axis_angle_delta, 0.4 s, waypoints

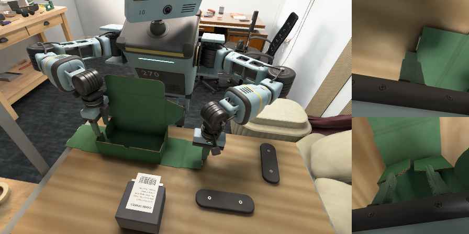R 499 -133 101, 1 0 -100, -100 -1 -1, 56. L 496 287 40, 1 -2 -100, 3 -100 2, 0. Base. Camera 954 247 627, -74 -13 -66, -20 98 3

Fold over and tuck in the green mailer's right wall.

right position: -0.3 0.0 -1.4; rotation: 0.42 0.83 0.37 0.7; gripper: 5.8
left position: 0.0 -1.1 2.0; rotation: -1.00 0.00 -0.04 18.4
base: 0.0 0.0 0.0
